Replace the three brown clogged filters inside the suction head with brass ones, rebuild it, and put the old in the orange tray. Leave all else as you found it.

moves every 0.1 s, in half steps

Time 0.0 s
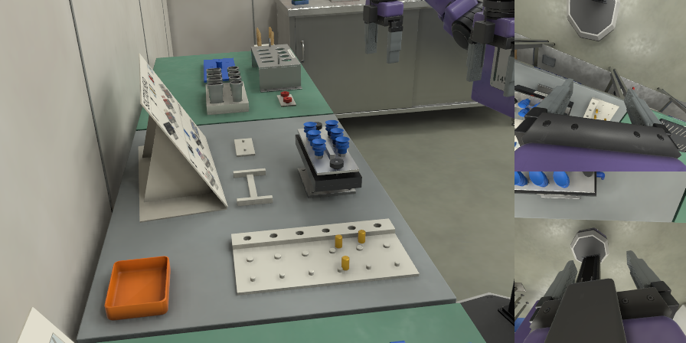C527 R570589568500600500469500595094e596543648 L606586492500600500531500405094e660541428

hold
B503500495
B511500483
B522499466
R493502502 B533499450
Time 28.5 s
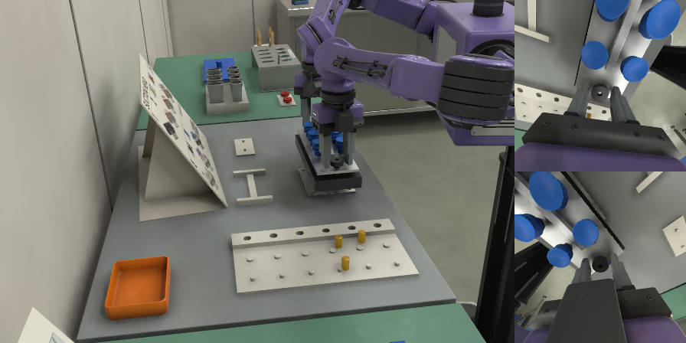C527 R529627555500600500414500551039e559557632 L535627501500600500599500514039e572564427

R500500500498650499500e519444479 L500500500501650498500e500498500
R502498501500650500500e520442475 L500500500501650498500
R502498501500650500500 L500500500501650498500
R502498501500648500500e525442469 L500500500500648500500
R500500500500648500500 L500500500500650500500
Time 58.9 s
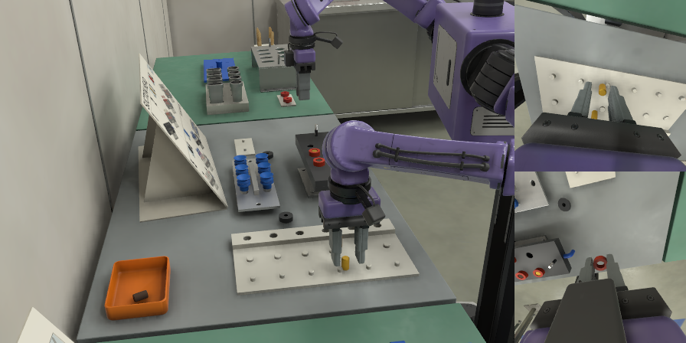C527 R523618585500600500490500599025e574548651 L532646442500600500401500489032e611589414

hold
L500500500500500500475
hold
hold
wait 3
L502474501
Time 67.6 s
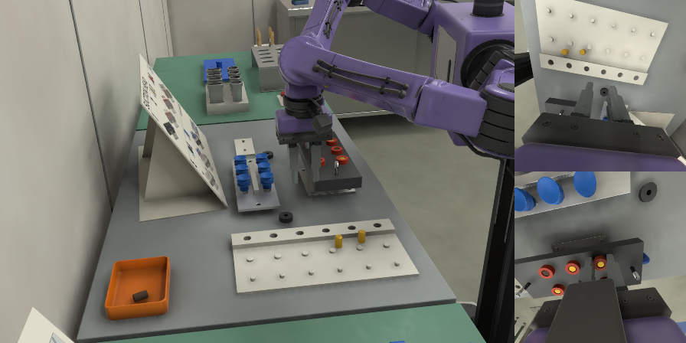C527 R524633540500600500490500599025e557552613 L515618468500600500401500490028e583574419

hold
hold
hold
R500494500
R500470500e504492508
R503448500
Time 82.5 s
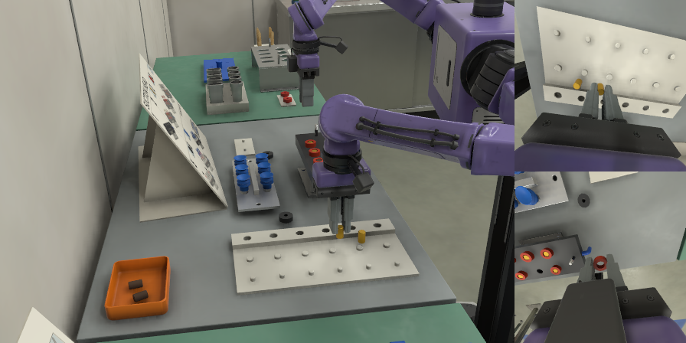C527 R525618573500600500490500599025e569547642 L531639460499600500401499490013e602585414

L505386558
L508394580
L511422606
L513448622
L514476634e402460537
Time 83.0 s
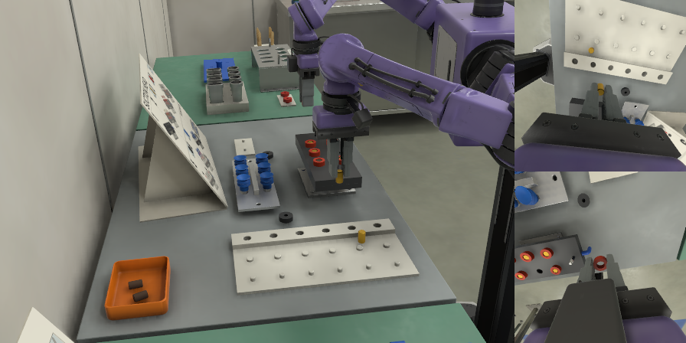C527 R525618573500600500490500599025e569547642 L533619477499600499401499490013e589577417

L515490639e397466546
L518500642
L516504640
L516506640
L515512639
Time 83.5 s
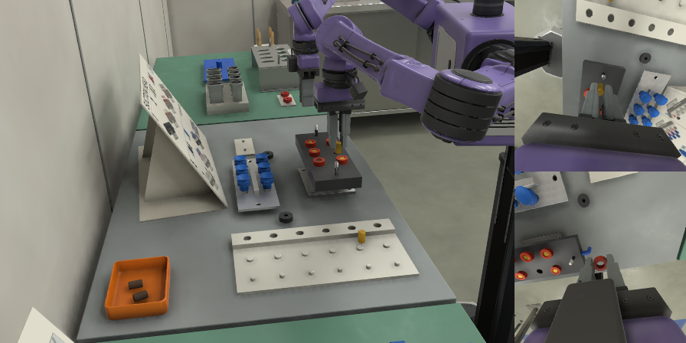C527 R525618573500600500490500599025e569547642 L536618507500600499401500490013e566570430

L513528625
L512548604
L510554574
L506548548503500500500
L503530525
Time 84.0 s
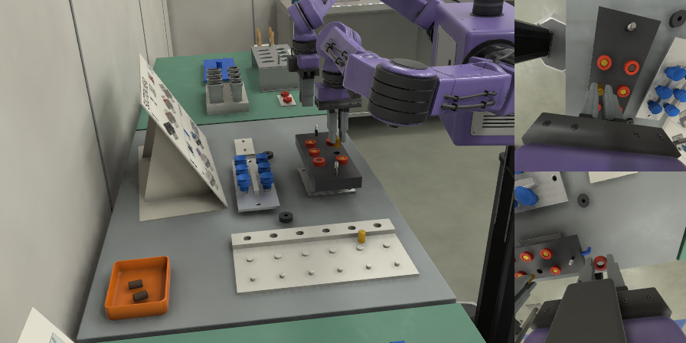C527 R525618573500600500490500599025e569547642 L538626528500600499401500490013e551570445

L501516511
hold
hold
hold
L500502500
L500506500
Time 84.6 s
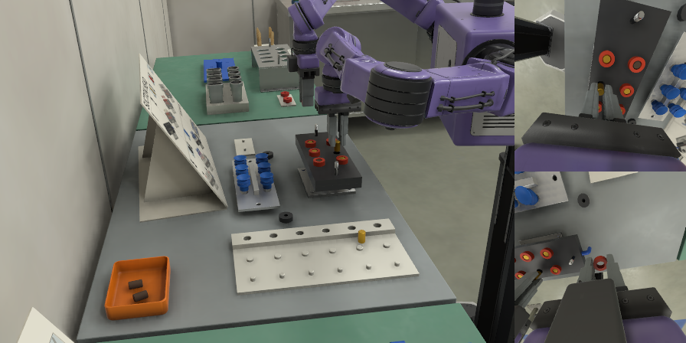C527 R525618573500600500490500599025e569547642 L538628529500600500401500490013e550572446

L500512500
L500514500
L500514500
L500514500
L500516500
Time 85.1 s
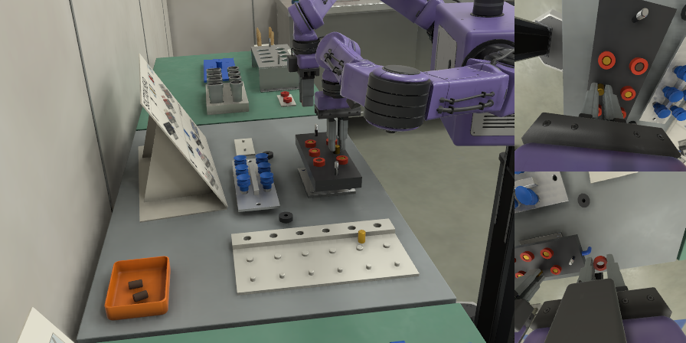C527 R525618573500600500490500599025e569547642 L538631529500600500401500490013e550573446

L500514500
L500510500
hold
hold
L500502500
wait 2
L500502500500500500515
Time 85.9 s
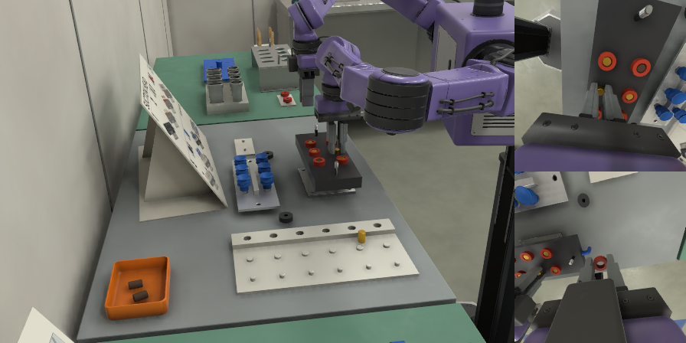C527 R525618573500600500490500599025e569547642 L538633529500600500401500490013e550574446

hold
hold
hold
L502484501
L502456501
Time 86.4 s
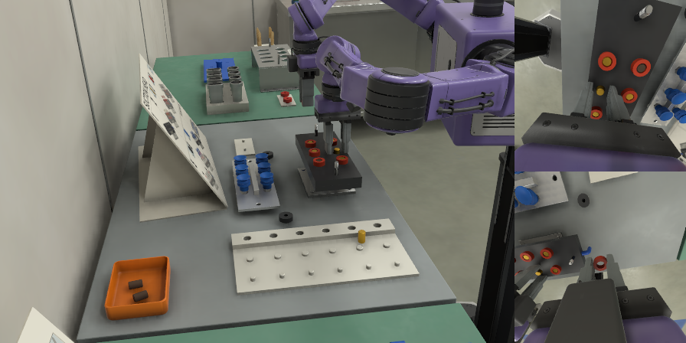C527 R525618573500600500490500599025e569547642 L538632529500600500401500490028e550574446

R504500488 L500436490
R510500467 L502438471
R520502439 L496450443
R528504410e476490437 L485462412
R534506389e471492421 L468470388
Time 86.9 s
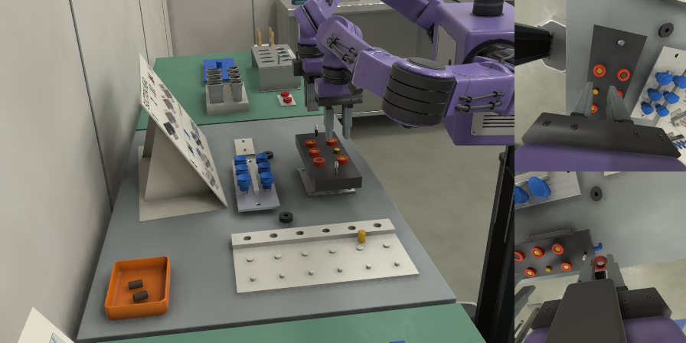C527 R528618562500600500490500599025e567545636 L537620519500600500401500490028e556569439

R537508379e471494411 L457484377
R538508377e474492403 L450492376
R538508377e480496400 L444498377
R537516386e484502404 L444498377
R531530400e485512412 L444500374
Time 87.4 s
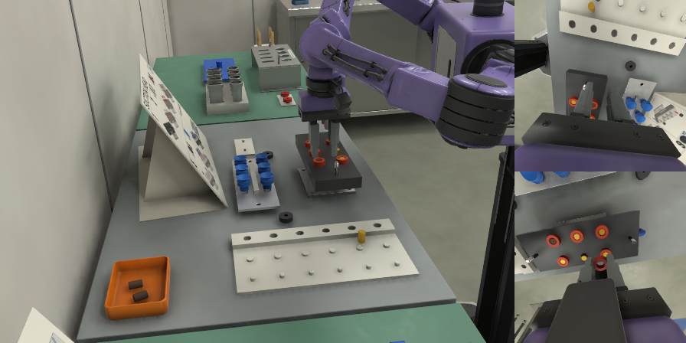C527 R536621536500600501490499599025e562544615 L526618492500600501401500490028e573571425

R523544426 L444500377
R512548459 L446500381
R504540485 L454500400
L464498423
R500508503 L479500453
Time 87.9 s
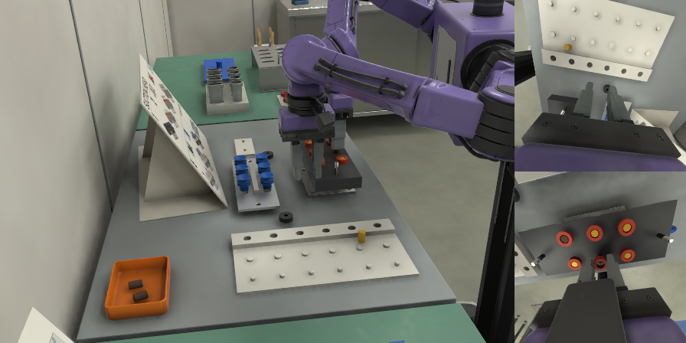C527 R538629529500600500490500599025e560547606 L516618470500600501401500490028e582574420

R502500501 L489500476
hold
hold
hold
R499504502
R499508502
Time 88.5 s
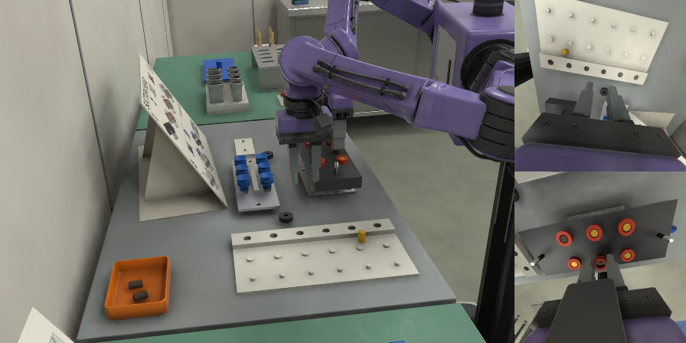C527 R538629529500600500490500599025e560547606 L515618468500600500401500490028e582575419

R500514500
R500514500
R500516500
R500514500
hold
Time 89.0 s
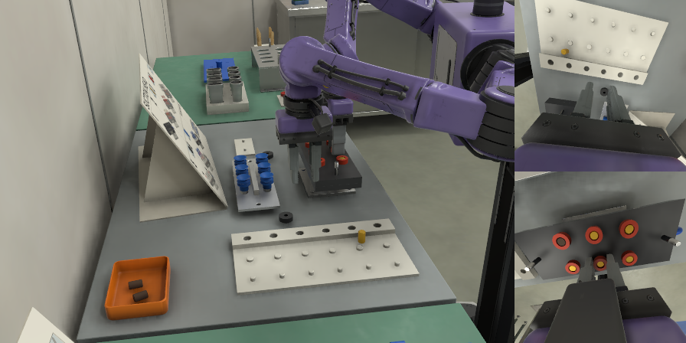C527 R538632529500600500490500599025e559548605 L515618468500600500401500490028e582575419

hold
hold
R502500501500500500511
hold
R499500502
hold
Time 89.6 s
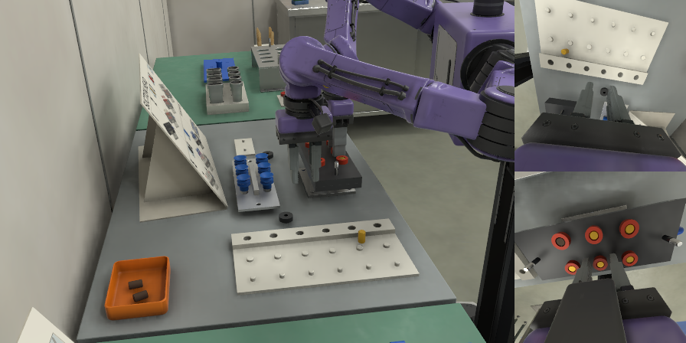C527 R538633529500600500490500599036e559548605 L515618468500600500401500490028e582575419

R499496502
R500472500e502494507
R500448497e507486508
R487450484
R475470467
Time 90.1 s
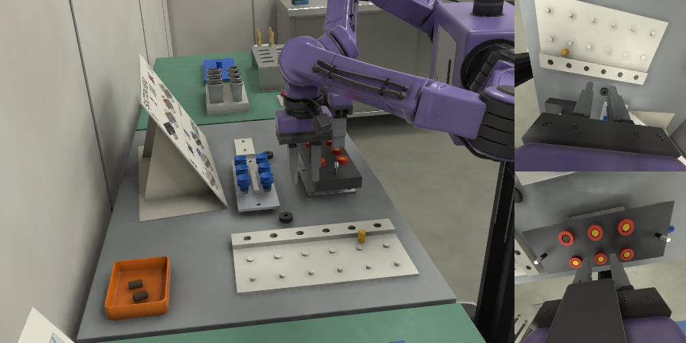C527 R538626528500600500490500599036e560547606 L515618469500600500401500490028e582574419

R458490447
R448498433 L498500499
R450504437
R460512451
R477522471e494534469
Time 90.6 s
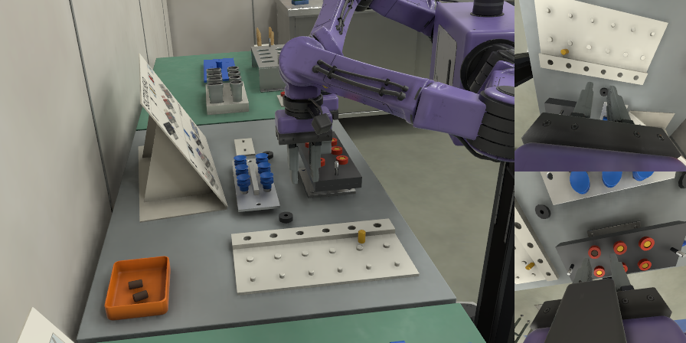C527 R528625516501600500490500599036e559552592 L515618468500600500401500490028e582574419

R489530489
R497536498
R500534500
R500524500
hold
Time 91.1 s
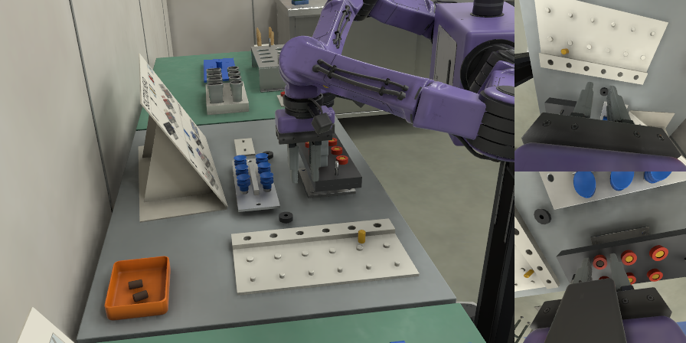C527 R527632515500600500490500599036e558557590 L515618468500600500401500490028e582575419

hold
hold
R500500500500500500485
hold
hold
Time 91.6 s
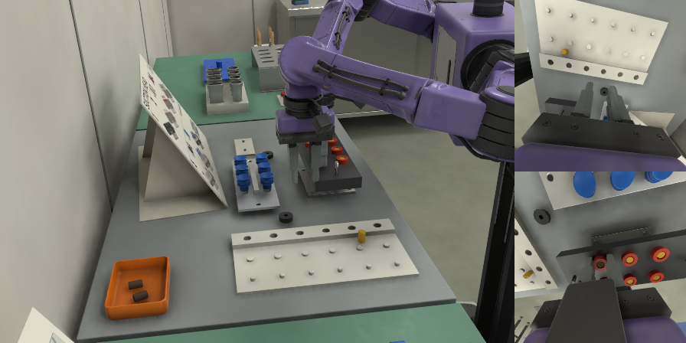C527 R527632515500600500490500599025e558557590 L515618468500600500401500490028e582575419

hold
hold
R502500501500500500495
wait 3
R499470502
R498446503 L500500503
R498434516 L507502521
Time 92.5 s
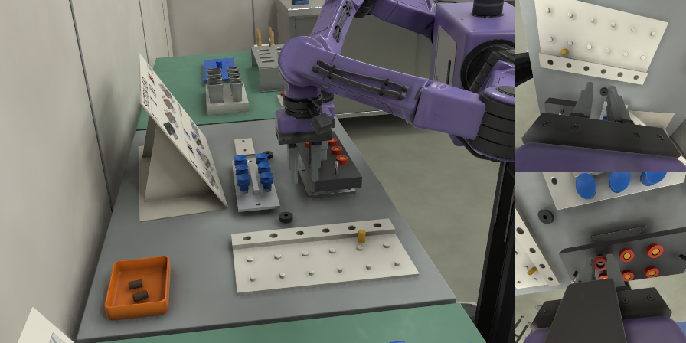C527 R526627515500600500490500599025e559555590 L515618469500600500401500490028e582575419

R500448533e503474535 L512504546
R497458562 L519506576
R494464585 L523508600
R495474606e504472598 L526510615
R498486616e507478605 L530512620
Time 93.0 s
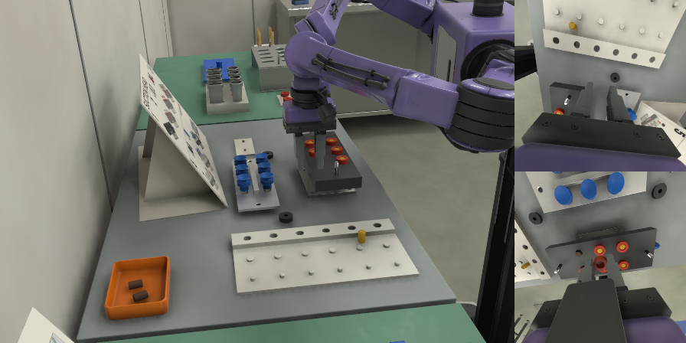C527 R526619530499600500490500599025e559548604 L519620487500600500401500490028e576572423

R501494621e510486610 L531512622e432492543
R501496618e517488605 L531512622e429494551
R502498614e521494599 L529514615e431498555
R501498602e523498587 L526520602
R501500582 L519532573
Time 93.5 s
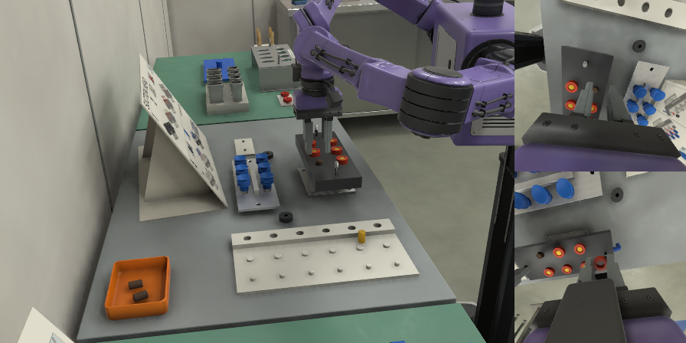C527 R526618554499600499490501599025e563546626 L526623511500600499401500490028e561571434

R501500557 L512546543
R502502530 L505552517
L500546503
R500500503 L501530498
L500514500
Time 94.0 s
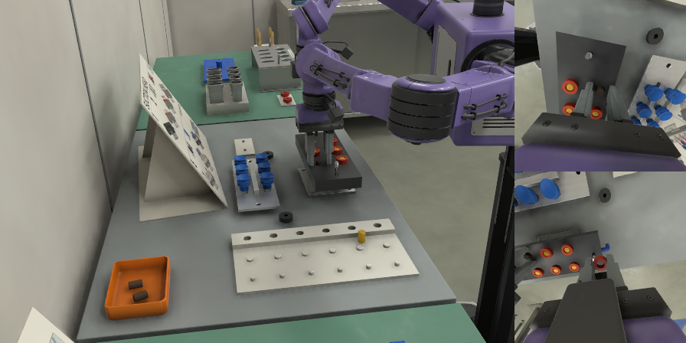C527 R526618560500600500490500599025e565545632 L527632515500600500401500490028e557574437

hold
hold
L500498500500500500480
hold
hold
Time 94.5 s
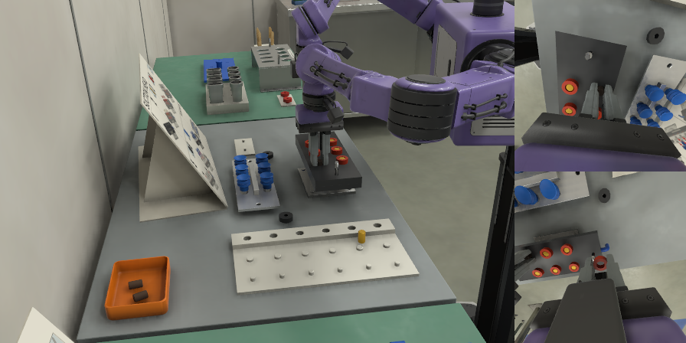C527 R526618560500600500490500599025e565545632 L527633515500600500401500490012e557574437

L500500500
hold
hold
L500486500
L500470500
L500454500
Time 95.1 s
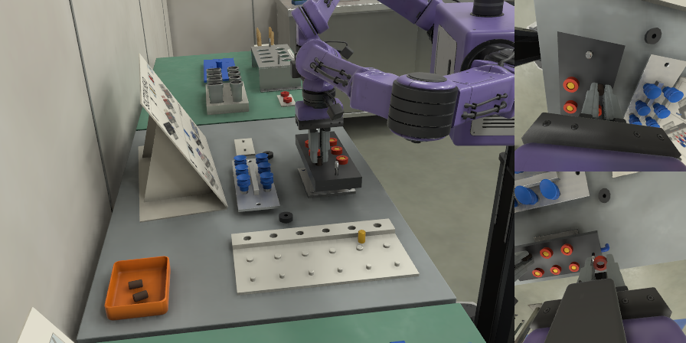C527 R526618560500600500490500599025e565545632 L527630515500600500401500490012e558573437

L498452499
L486456486
L468464467
L443470443
L428472423
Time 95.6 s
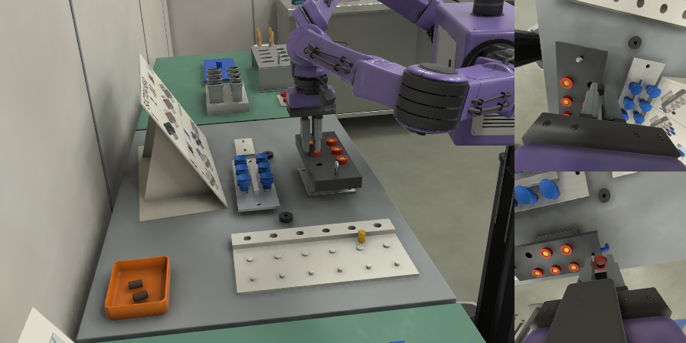C527 R526618560500600500490500599025e565545632 L522622510500600500401500490012e560570435

L417480411
L411490406
L406506406
L405514404
L405520404
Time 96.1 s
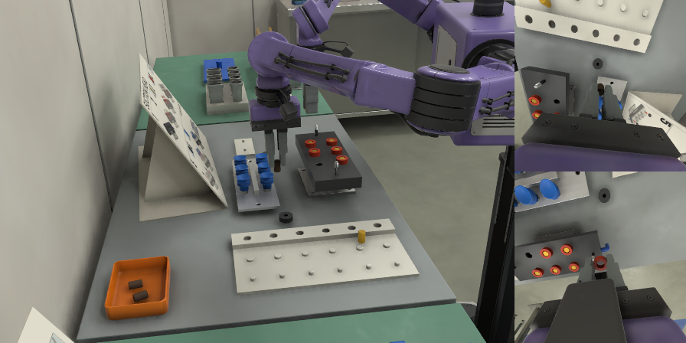C527 R526618560500600500490500599025e565545632 L501620488501600501401501490012e563569432

L404522406
L401524409495500509500
R500500500 L397526411494500518500
L393526413492500527500
L389526415492500532500
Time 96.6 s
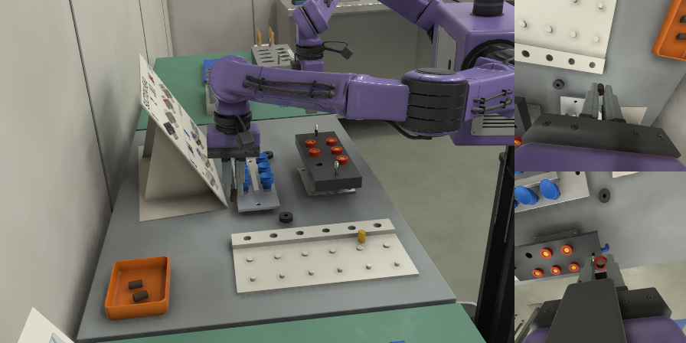C527 R526618560500600500490500599025e565545632 L479626469492600498401491490012e560571434

L388526416491500534500
L388526416490500535500
L386526418490500535500
L388528419490500535500
L391526422491500534500
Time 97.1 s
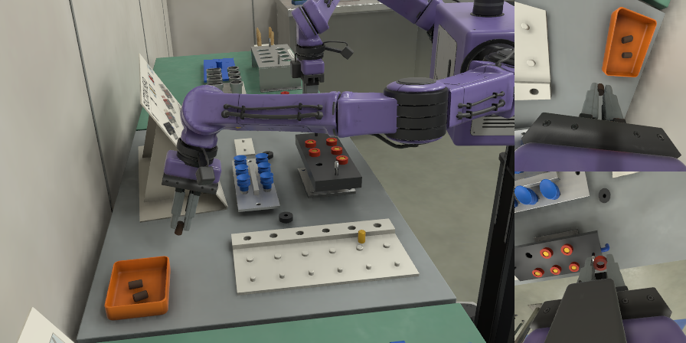C527 R526618560500600500490500599025e565545632 L455631451468594492406468491012e556575439

L400524426491500531500
L421518442492500527500
L443512460494500521500
L468506480
hold
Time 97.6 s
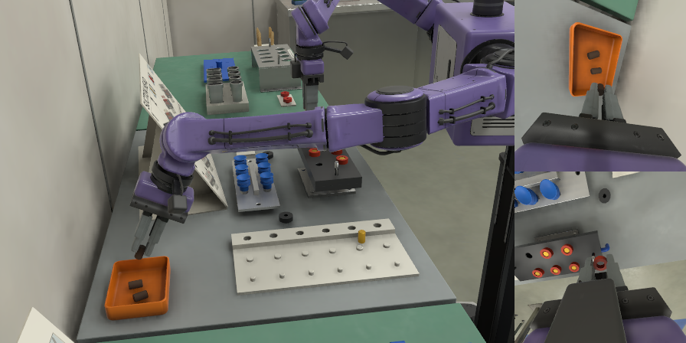C527 R526618560500600500490500599025e565545632 L441635440455588488412454493012e550581445

hold
hold
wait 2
L500514500
L500528500
L500546500
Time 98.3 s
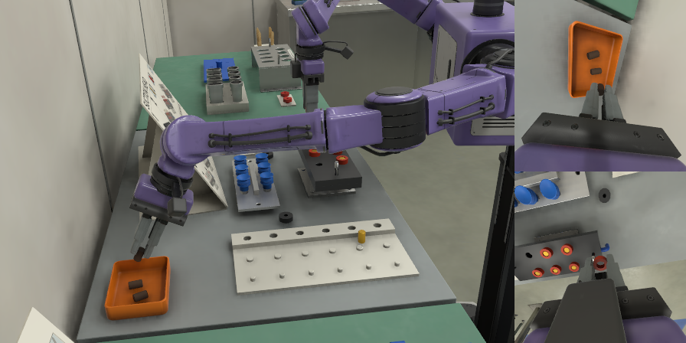C527 R526618560500600500490500599025e565545632 L441637440454588488412453493012e550582446

L499552502
L500548503
L500536503
hold
L500506500499500502512
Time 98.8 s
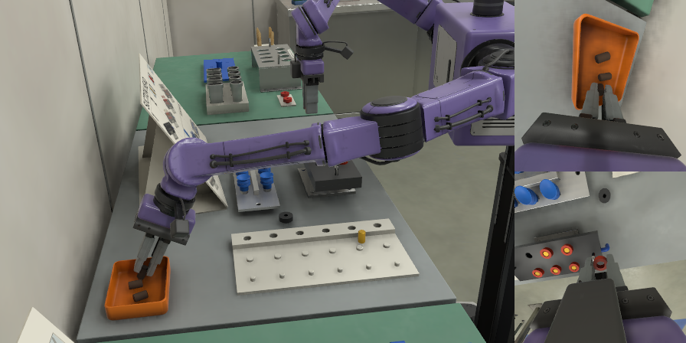C527 R526618560500600500490500599025e565545632 L441646440454588488412453493012e549586447

L500500500
hold
hold
hold
hold
L506472502
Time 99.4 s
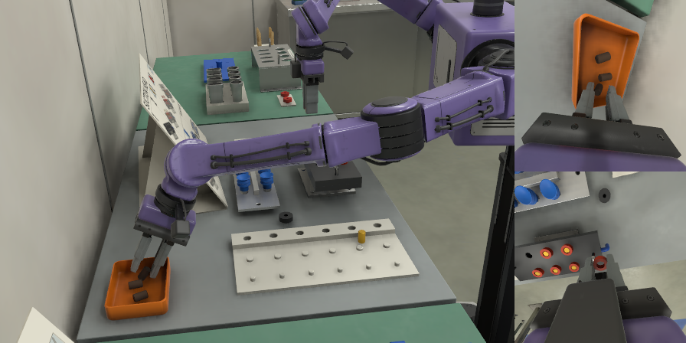C527 R526618560500600500490500599025e565545632 L441646440454588487412453493024e549586446

L516448505501500498500
L535446507502500497500e530476455
L557468512502500494508e541484445
L584490516503500490500
L605496522504500485500
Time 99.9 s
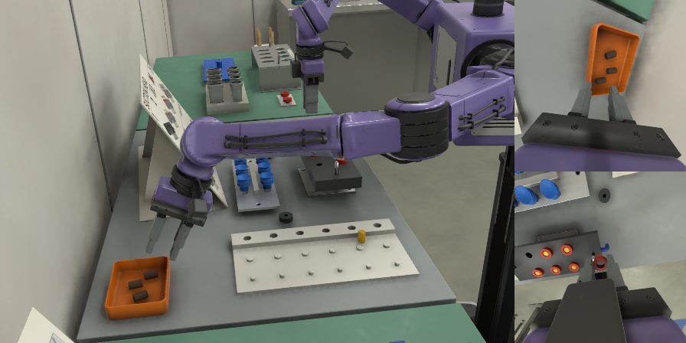C527 R526618560500600500490500599025e565545632 L451638443457589488411456493032e556581437

L623498526505500481500
L631496527506500479500
L634496530506500479500
L636496528506500479500
L634496530506500479500
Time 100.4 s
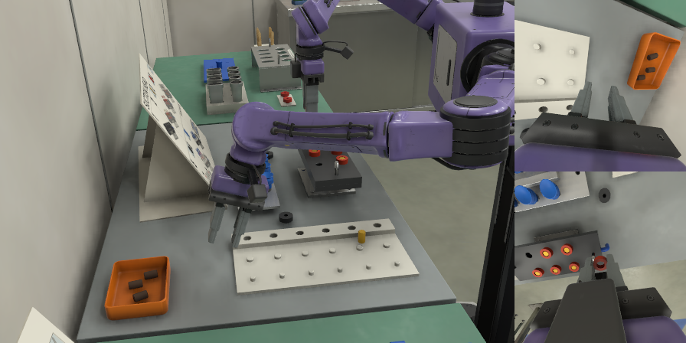C527 R526618560500600500490500599025e565545632 L479637449469595492406468491032e573579424

L633496529505500478500
L633496529505500478500
L633496529505500478500
L636496528506500479500
L636496528507500478500
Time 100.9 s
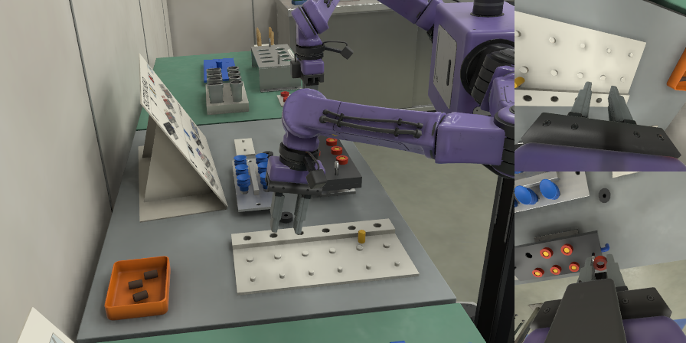C527 R526618560500600500490500599025e565545632 L505636454481598494402481491032e589580417

L636496528507500478500
L633496529505500478500
L627496526503500480500
L615494525505500481500
L594496520505500484500
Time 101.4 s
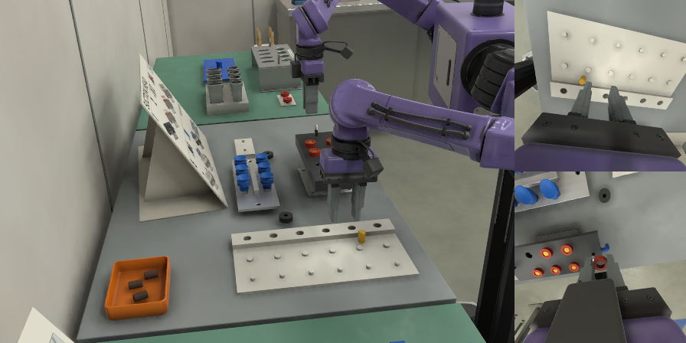C527 R526618560500600500490500599025e565545632 L535635460496600499401496490032e605585414

L567498515504500488500e537502499
L538500507
L518500504
hold
hold
hold
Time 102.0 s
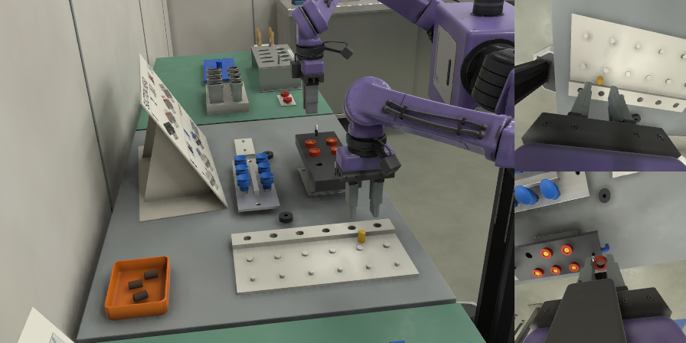C527 R526618560500600500490500599025e565545632 L542635462500600500401500490032e611585414

L503512502
L506528505
L508546506
L506552505
L503548502
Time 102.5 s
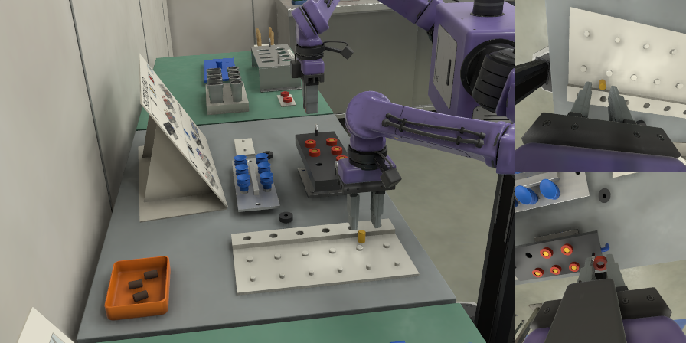C527 R526618560500600500490500599025e565545632 L543642463500600500401500490032e611585414

L502536501
L500520500
hold
L500500500500500500500
hold
L500500500500500500475
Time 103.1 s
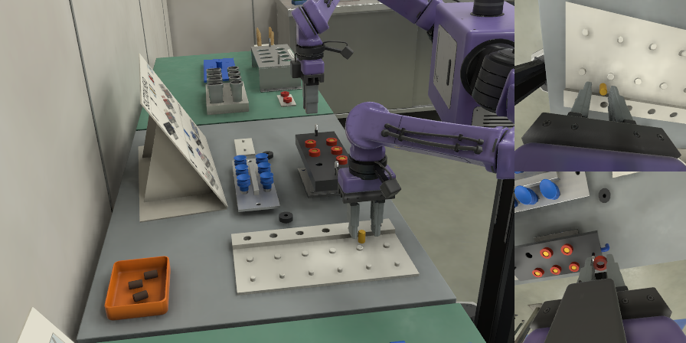C527 R526618560500600500490500599025e565545632 L543646463500600500401500490032e611586414

hold
hold
hold
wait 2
L500476500
L499448504
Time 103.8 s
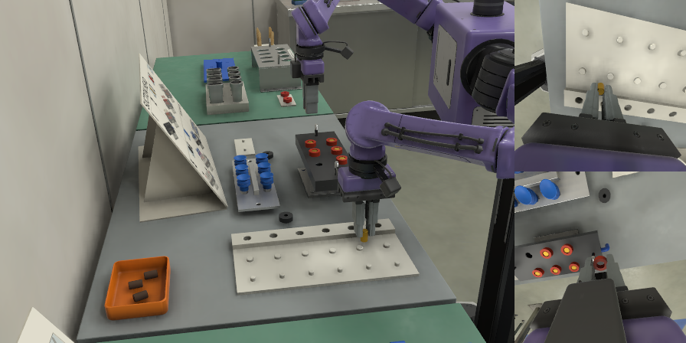C527 R526618560500600500490500599025e565545632 L543644463500600500401500490012e611586414

L494414513
L492396529
L484388549
L479394568
L471420592
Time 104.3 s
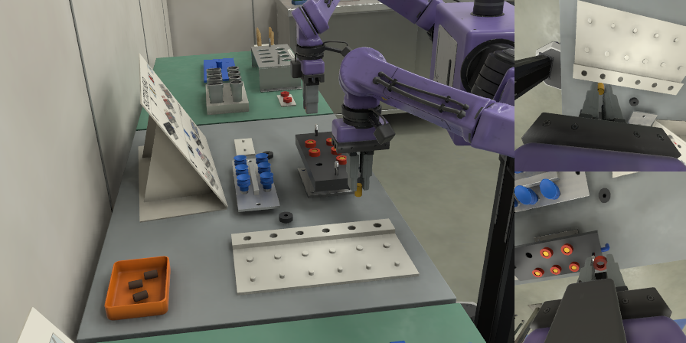C527 R526618560500600500490500599025e565545632 L540622471500600500401500490012e602583414

L466446611
L462474625
L460490631e367466555
L460504631e371474569
L459514629e381484577
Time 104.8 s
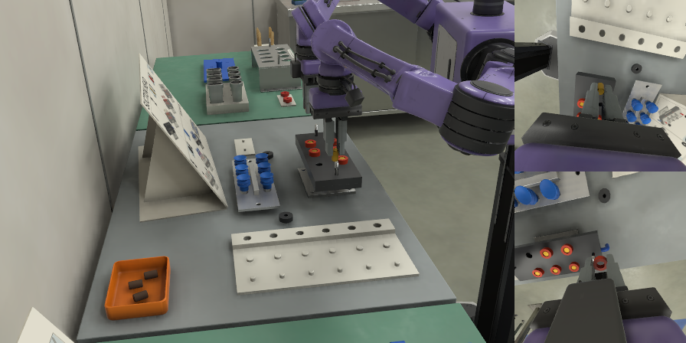C527 R526618560500600500490500599025e565545632 L532618498500600499401500490012e574574424

L466532614e402494573
L471548594e422510563
L479554568
L487548546
L494532523
